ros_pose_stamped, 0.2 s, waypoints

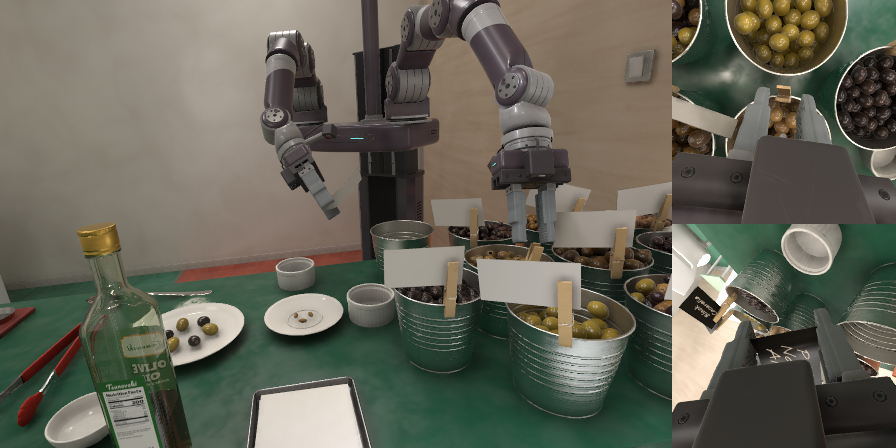R 517 247 204, 17 71 -69, -73 -38 -57, 55. L 480 600 185, 37 20 -91, 52 -85 3, 27. Camera 1052 690 376, -75 -60 -29, -61 79 -7
right_pose: {position: {x: 0.5171, y: 0.2472, z: 0.2040}, orientation: {x: -0.826, y: 0.402, z: 0.087, w: 0.385}}
right_gripper: {position: 0.0555}
left_pose: {position: {x: 0.4801, y: 0.5996, z: 0.1854}, orientation: {x: -0.939, y: -0.267, z: -0.211, w: 0.045}}
left_gripper: {position: 0.0274}

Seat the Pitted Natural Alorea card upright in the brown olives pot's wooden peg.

right_pose: {position: {x: 0.5173, y: 0.2471, z: 0.2039}, orientation: {x: -0.826, y: 0.402, z: 0.087, w: 0.385}}
right_gripper: {position: 0.0536}
left_pose: {position: {x: 0.4852, y: 0.6025, z: 0.1732}, orientation: {x: -0.938, y: -0.268, z: -0.214, w: 0.045}}
